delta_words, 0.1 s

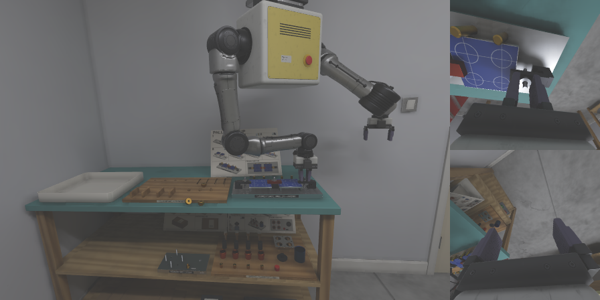R 781 190 1085, -1 100 0, 93 1 -37, 94. L 354 338 935, 0 100 0, 99 0 -10, 21. Base. Camera 1228, -1 20 98, 100 4 0

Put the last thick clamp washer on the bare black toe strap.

R tipaway 0 L right 0 open 10 B500500500
